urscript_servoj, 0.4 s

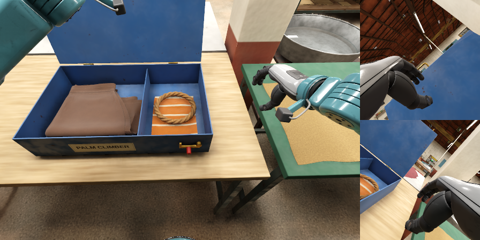R joints 39 57 -34 136 27 -71 56, 498 -220 212, 36 13 -92, 93 8 37, 60, tips 15 9 124, 21 84 125, 4 84 125. L joints 78 35 -53 106 5 -68 58, 674 179 418, 79 1 -62, -62 -1 -79, 42, tips 15 -19 125, 21 -76 126, 4 -75 125. Torso joints 300. Base. Head 0 52. Camera 146 0 548, 61 0 -79, 0 -100 0
servoj([0.6871, 0.9970, -0.5921, 2.3727, 0.4791, -1.2392, 0.9763]) # right
rq_move(95) # right
set_thumb([0.015, 0.009, 0.124]) # right
set_index([0.021, 0.084, 0.125]) # right
set_middle([0.004, 0.084, 0.125]) # right
servoj([1.3627, 0.6175, -0.9165, 1.8451, 0.0848, -1.1793, 1.0148]) # left
rq_move(144) # left
set_thumb([0.015, -0.019, 0.125]) # left
set_index([0.021, -0.076, 0.126]) # left
set_middle([0.004, -0.075, 0.125]) # left
set_torso([0.300])
set_base([0.000, 0.000, 0.0000])
set_head([0.0003, 0.9092])

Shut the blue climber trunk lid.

servoj([0.6880, 0.9974, -0.5915, 2.3728, 0.4803, -1.2398, 0.9761]) # right
set_middle([0.004, 0.085, 0.125]) # right
servoj([1.4160, 0.5834, -0.8846, 1.6733, 0.0248, -1.0044, 0.9974]) # left
rq_move(145) # left
set_base([0.000, 0.000, 0.0001])
